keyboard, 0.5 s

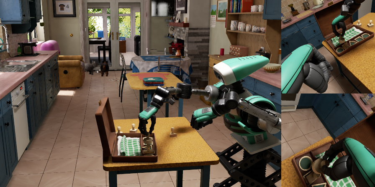R 34 577 1497, 0 100 0, -84 0 -54, 12, tips 14 32 124, 23 58 125, 6 60 125, -10 43 56, -22 42 51. L 261 494 1334, -8 92 38, 98 15 -16, 0, tips 21 -44 80, 17 -48 125, 6 -44 74, -10 -40 66, -22 -39 60. Base. Camera 714, 0 24 97, 100 0 0

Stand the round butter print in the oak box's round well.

R> d4 s20 q1 x12
